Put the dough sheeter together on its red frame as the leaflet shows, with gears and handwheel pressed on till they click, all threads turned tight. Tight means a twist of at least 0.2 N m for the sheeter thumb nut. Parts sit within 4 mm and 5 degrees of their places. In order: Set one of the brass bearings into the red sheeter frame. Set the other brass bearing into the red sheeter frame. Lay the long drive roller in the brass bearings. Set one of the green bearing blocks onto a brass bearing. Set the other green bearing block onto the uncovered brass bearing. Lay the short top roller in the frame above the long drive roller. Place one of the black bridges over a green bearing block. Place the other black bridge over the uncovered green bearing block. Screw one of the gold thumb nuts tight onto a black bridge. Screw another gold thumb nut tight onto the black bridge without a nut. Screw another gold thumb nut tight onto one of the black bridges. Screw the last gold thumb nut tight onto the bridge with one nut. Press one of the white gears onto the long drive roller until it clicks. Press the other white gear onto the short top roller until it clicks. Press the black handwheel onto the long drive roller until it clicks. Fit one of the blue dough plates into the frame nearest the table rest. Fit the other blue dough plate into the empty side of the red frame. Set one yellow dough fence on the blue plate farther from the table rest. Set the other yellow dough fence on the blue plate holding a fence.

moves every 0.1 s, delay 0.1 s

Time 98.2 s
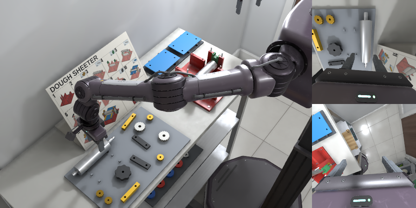C551 R602746595501600500586499552110e670656577 L435776423501600501427500568056e504678408

L485514484499494501500
L493509492
L499504497500499501500
L502501499
hold
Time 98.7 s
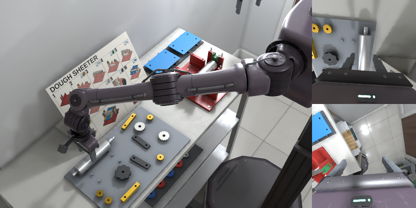C551 R602746596501600500586499552110e670656576 L430781419500600501423500564056e504686417

hold
hold
hold
hold
L503502500
L504507500
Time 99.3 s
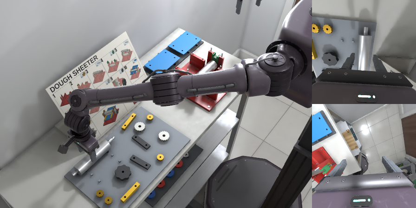C551 R602746596501600500586499552110e670656577 L430781419500600500423500564056e504687417

L504513500
L504517501
L504518501
L503514500
L503509500
